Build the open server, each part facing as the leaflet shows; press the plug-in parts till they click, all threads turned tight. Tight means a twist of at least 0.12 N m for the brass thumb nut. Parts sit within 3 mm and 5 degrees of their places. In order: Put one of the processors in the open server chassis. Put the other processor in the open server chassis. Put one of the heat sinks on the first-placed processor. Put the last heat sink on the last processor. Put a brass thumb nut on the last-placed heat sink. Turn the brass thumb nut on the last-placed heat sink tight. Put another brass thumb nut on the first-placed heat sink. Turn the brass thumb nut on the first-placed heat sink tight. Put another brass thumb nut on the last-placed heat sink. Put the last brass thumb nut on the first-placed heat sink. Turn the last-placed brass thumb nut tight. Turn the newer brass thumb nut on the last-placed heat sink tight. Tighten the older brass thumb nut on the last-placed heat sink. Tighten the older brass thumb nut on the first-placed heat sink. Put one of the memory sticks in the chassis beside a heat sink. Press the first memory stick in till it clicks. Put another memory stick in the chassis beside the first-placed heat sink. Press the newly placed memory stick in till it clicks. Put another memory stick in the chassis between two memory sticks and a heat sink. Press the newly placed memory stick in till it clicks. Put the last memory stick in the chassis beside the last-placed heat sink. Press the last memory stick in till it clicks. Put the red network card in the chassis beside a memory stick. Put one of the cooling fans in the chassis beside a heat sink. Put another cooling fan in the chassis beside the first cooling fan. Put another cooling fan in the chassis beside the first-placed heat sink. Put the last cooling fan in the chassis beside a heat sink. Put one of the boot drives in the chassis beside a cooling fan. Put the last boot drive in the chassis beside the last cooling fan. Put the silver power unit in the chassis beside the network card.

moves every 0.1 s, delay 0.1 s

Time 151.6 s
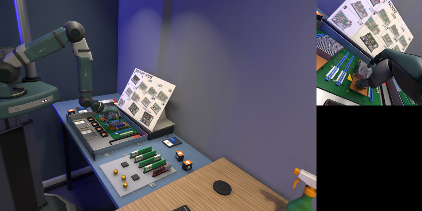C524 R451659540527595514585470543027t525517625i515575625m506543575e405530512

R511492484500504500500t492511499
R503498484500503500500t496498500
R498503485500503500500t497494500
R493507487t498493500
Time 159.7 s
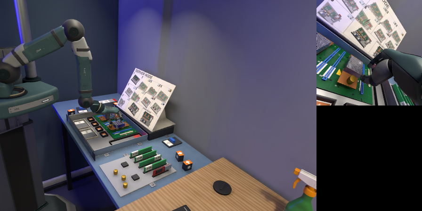C524 R451659532528595512587469538021t517523624i515574625m506543575e407530508

R489510505500498500500
R489507511500497500500t499498500
R491504515500496500500
R496501517500496500500
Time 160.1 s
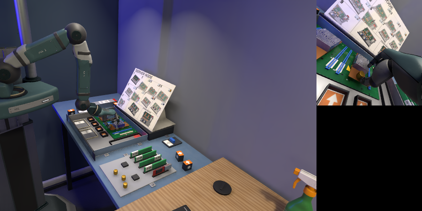C524 R447663536528595514585469542026t512518624i515575625m506543575e407533512

R500500518500496500500t503501500
R506498515t508504500
R511494511t513508501
R515488505501502500500t518513501
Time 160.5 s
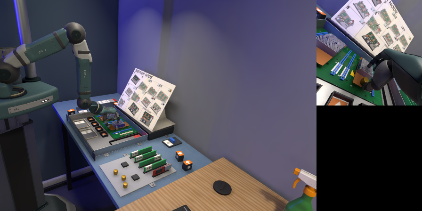C524 R448662540527595513584470545038t502505623i515575625m506543575e405532514

R518483500501503499500t520519501
R517482493501504499500t520527500
R516485488502505499500t517534498
R511495485501505499500t512536496
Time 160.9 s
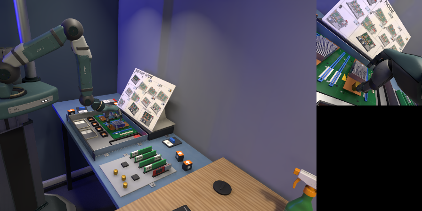C524 R453656538528595513586469541027t522517625i515574625m506543575e404527510

R502506483500504500500t499510498
R494510485t492493502
R489511490t491488503
R487512497500499500500t494492501
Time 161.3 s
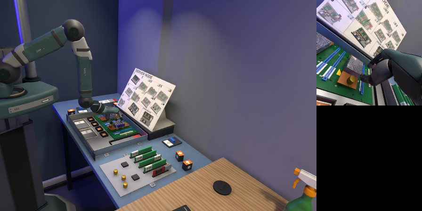C524 R451659532528595512587469538020t518523624i515574625m506543575e407530508

R488510504500498500500t497496500
R490507510500497500500
R492504515500496500500
R496501517500496500500
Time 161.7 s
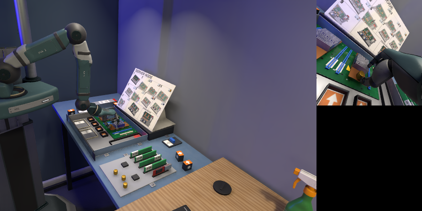C524 R447662536528595513585469542025t512519624i515575625m506543575e407533512

R500500518500496500500
R506498516t508503501
R510494512t514507501
R514488505501502500500t518513501
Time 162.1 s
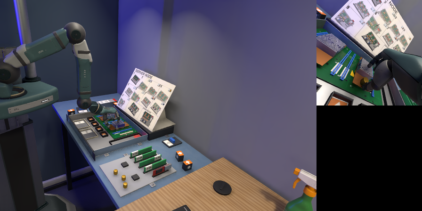C524 R448661540526596513584470546040t502504623i515575625m506543575e405532514

R517483499502503499500t521519501
R517482493502504499500t522526500
R516485489501505499500t520533499
R512493491t514531497
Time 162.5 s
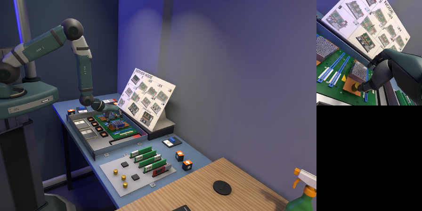C524 R453656537528595513586469541021t524523624i515574625m506543575e404527510

R506499494t500511499
Rt492494501
R500499498t491490502
Rt494493501
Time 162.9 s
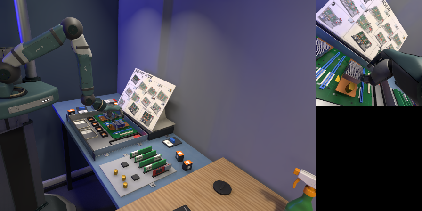C524 R454655537528595513586469540021t518523624i515574625m506543575e404527509

Rt497496500
hold
hold
hold
R502493490499501500500t500505500i500496500
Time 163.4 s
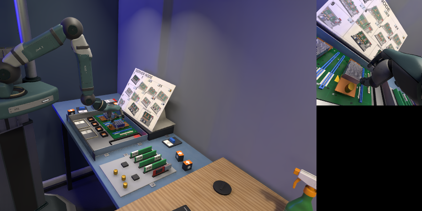C524 R454655536528595513586469540025t516519624i515574625m506543575e404527509

R504486478497503500500
R507489464495504500500t500505500i500496500
R509496453492505500500i500497500
R511500448491506500500t500503500i500497500
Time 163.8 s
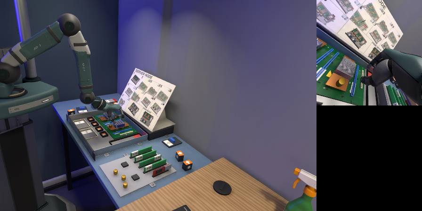C524 R457651522529596504588472537017t516525624i515570625m506543575e404522501

R510500447492506500500t501515496i502486496m500500497
R510500446492506500500t500505499i500495499m500500499
R510500446492506501500t500513496i501488497m500500498
R509500446492506502500t499492502i499507502m500500502
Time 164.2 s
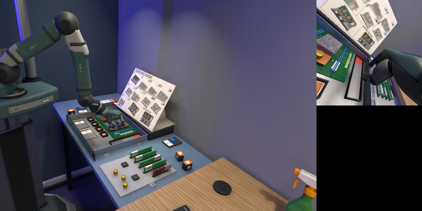C524 R460652500527596491592477532002t516534622i516560623m506543573e405521489

R508500445492506502500
R508500445492506502500
R509499445492506502500i499503501
R509500445492506503500
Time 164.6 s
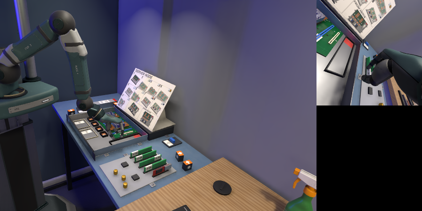C524 R463652477523595478595484526014t515526624i516568625m507543575e405520477

R509500445493505503500
R509500445493505504500
R509501446493504504500
R509507448493504504500
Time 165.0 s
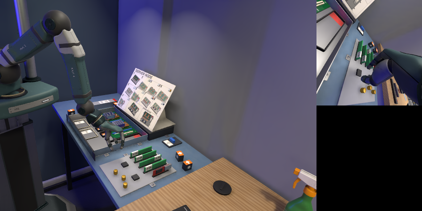C524 R466652456516593468597491521015t515526624i515568625m507543575e404520466

R508516452494503503500
R505525467496502502500
R502529482498501501500
R500519493
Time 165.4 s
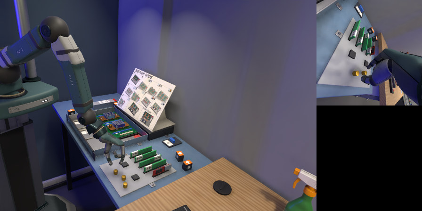C524 R468661439510592461598497518015t515526624i515568625m507543575e409529458

hold
hold
hold
hold
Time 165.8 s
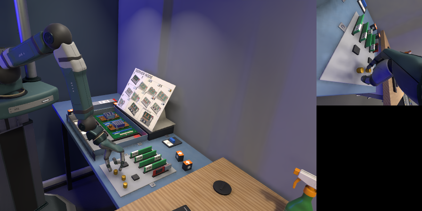C524 R468663439510591461598496518015t515526624i515568625m507543575e410530458

hold
R500500500
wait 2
R500500503
R500499507500499500500
hold
R500500502
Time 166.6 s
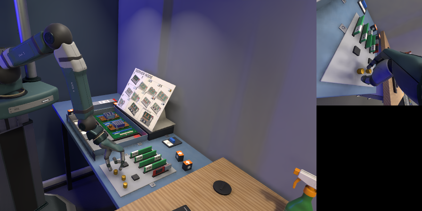C524 R468663440511591461598496519015t515526624i515568625m507543575e410530459

hold
hold
R500500500500500500500
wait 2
R500501500
R500503501
R500508501
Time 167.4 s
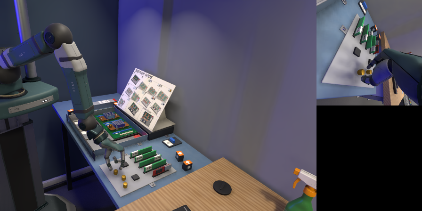C524 R468663440511591461598496519015t515526624i515568625m507543575e410531459

R500512500
R500509500
hold
hold
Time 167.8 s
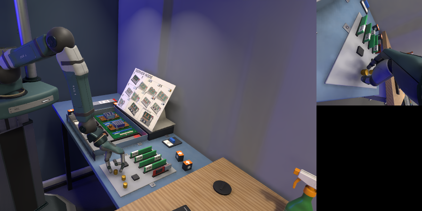C524 R468667441511591461598496519015t515526624i515568625m507543575e412533458

hold
Rt500506500i500495500
hold
Rt500506500i500494500
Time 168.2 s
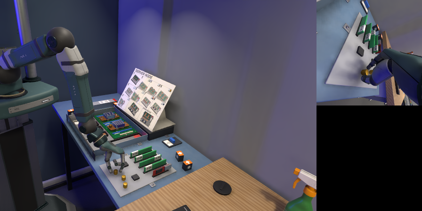C524 R468667441511591461598496519009t515530624i515565626m507543575e412533458

Rt500504500i501494500
Rt500504500i501494500
Rt500502499i500497499
Rt501507497i501493497m500500498
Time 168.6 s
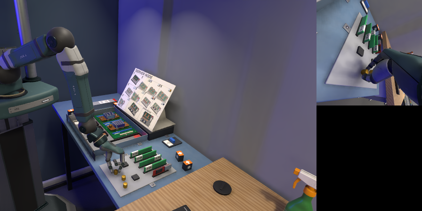C524 R468667441511591461598496519006t515532625i515561626m507543575e412533458

Rt501513496i502489496m500500497
Rt501513496i502488496m500500497
R500497500m500500497
R500493500m500500497
R498483503500499500500m500500497
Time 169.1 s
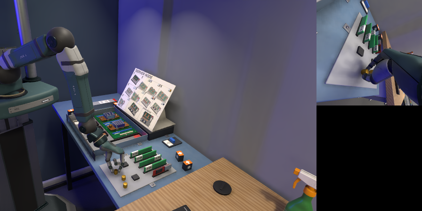C524 R468666441511591461598496519004t515533624i516560625m507543571e411532459

R496473509500498500500m500500497
R490473523500495500500
R485480537500493500500m500500497
R482489546500491500500
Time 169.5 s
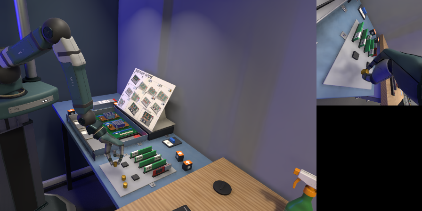C524 R465656448513591461597496524004t515533624i516560625m507544567e406523464

R480497549500490500500m500500497
R481500550500489500500
R482500551500488501500
R484500552500487501500m500501498
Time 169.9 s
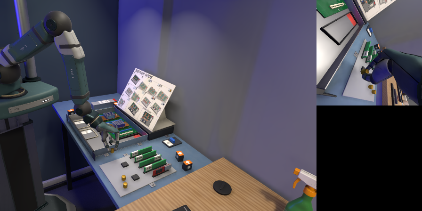C524 R457655471519591464591497541004t515533624i516560625m507544564e405520475

R487500553500487500500
R488500554501487500500
R488500554501487500500
R487500554501487500500
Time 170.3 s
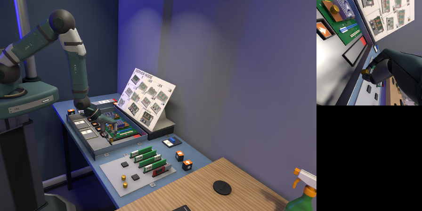C524 R453655490525591468583497556005t515533624i516560625m507545563e404519488

R486500553500486500500
R484500553500486500500
R482500553501487500500
R479500551501487500500
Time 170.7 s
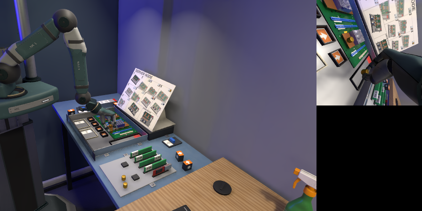C524 R448655513531591474570497571005t515533624i516560625m507545563e401519501

R477500550500486500500
R475500549500486500500
R473500549501487501500
R471500548501487501500
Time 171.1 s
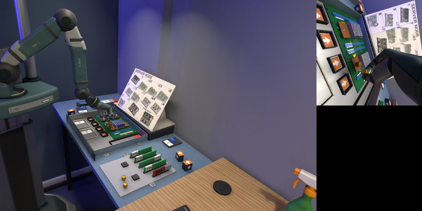C524 R439655534536591480554497584005t515533624i516560625m507545563e395519512

R470500547500486500500
R470500546500486500500
R471501545501488500500
R477507536501490500500
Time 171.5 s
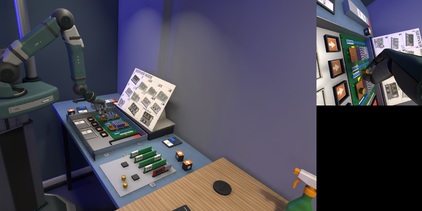C524 R428655554539591488537497593005t515533624i516560625m507545563e388520523

R485512526500493500500
R492510514
hold
hold
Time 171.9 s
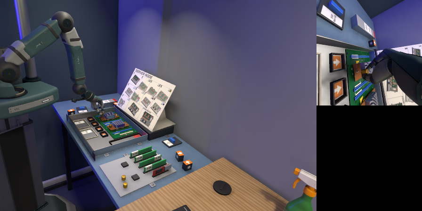C524 R423659563540591491529497596005t515533624i516560625m507545563e387523528

hold
hold
R499500500500500500500
hold
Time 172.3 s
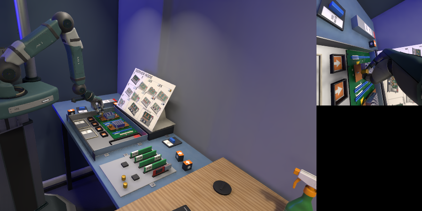C524 R423659563540591491529497596005t515533624i516560625m507545563e387523528

hold
hold
R500501500499498499500
R499502500498496497500
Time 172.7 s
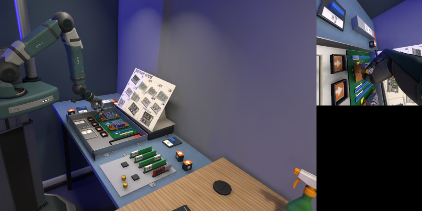C524 R423659563540591491528497596005t515533624i516560625m507545563e387523528

R499502500
R500502500
R500504500
R500507499
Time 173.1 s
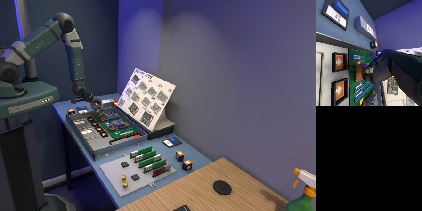C524 R423660563542590491525498597005t515533624i516560625m507545563e387524529

R500508499t502512496
R500507500
hold
R500501500
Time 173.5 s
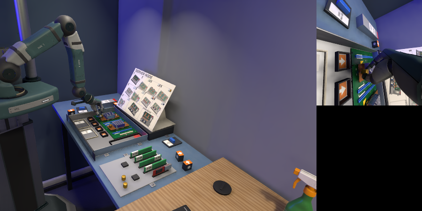C524 R423663563542590491525498597005t516533624i516560625m507545562e389527530

hold
hold
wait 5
R500500500502505504500
R501500500504510509500
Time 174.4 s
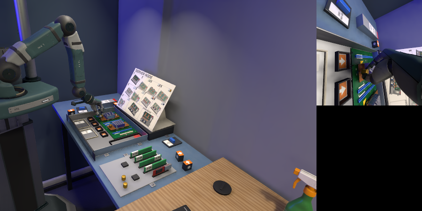C524 R423663563540591491528497596005t515533624i516560625m507545562e389527530

R502500500505514512500
R503500500506517514500
R503500500507519514500
R503500499507519514500
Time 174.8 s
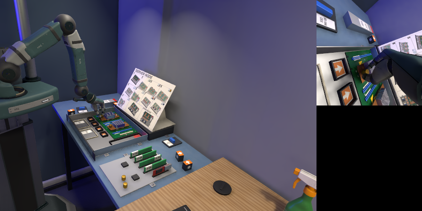C524 R423663563520598493550496586005t515532624i516560625m507545562e389525528

R502500499508519513500
R502501499509519512500
R502501498510519511500
R501501498510519510500
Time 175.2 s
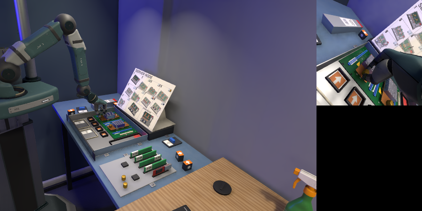C524 R423663563501600505576496565005t514533624i516560625m507545562e391525527

R501501498511519509500t504513496
R501501497512519509500
R500501497513519508500
R500501497514518507500
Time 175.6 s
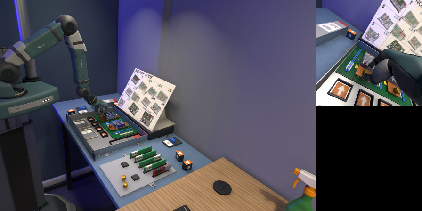C524 R423663562493597524591496541005t515533624i516560625m507545562e392526526

R500502497513516506500
R500502498511513504500
R500501499507507502500
hold
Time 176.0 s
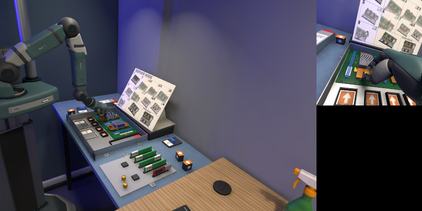C524 R423663562493592538596496526005t515533624i516560625m507545562e394529526

hold
Rt503509498i501491498
Rt501503499i500497499
Rt500499500i500501500
Rt500497500i500503500
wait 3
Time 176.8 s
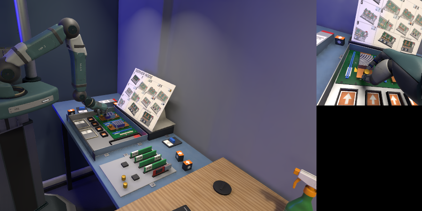C524 R423663562493592538596496526009t515530624i516563625m507545562e394529526

Ri500502500
R500499500
R500493500
R500487500
R500485500i499502500m500500501
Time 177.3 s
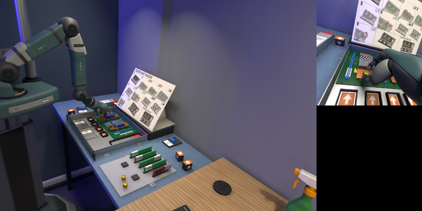C524 R423659562493592538596496526010t515530624i516564625m507545562e393527525

R499485500m500499506
R500490500t500499500m500499508
Rm499499507
Rm499500505
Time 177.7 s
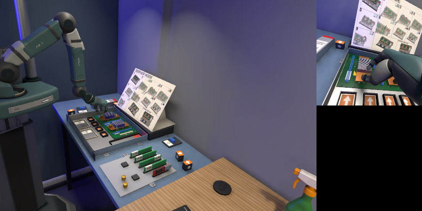C524 R423656562493592538596496526010t515529624i515566625m507543570e391523524

Rm500500502
R500499500t500493500i500506500m500500502
R501493501499498498500t500490501i500508500m500500502
R504487502498495495500i500507500
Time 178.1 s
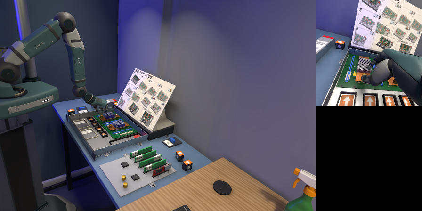C524 R424654563494593537596495528021t515522624i515572625m506543573e390522523

R506490503496492492500t500496500
R507496505495490490500
R508499506495490489500
R508500506496490488500
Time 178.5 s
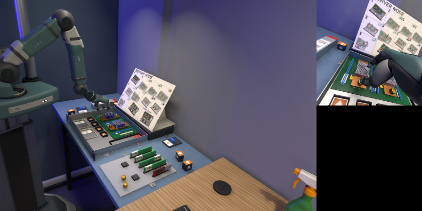C524 R427653564502595531590485541024t515520624i515574625m506543574e390521523

R508500505495490488500
R508500505495490488500
R508500505495490488500
R508501505495491489500
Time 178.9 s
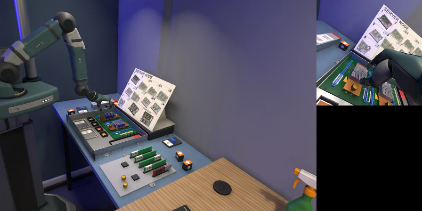C524 R431653566515596524579474555024t515520624i515574625m506543574e391523524

R507507505496493491500
R504513503497495493500
R502510501498497496500
hold
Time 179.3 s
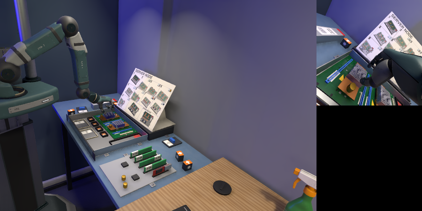C524 R433656567523595520571469563024t515519624i515574625m506543574e393528526

hold
hold
hold
hold
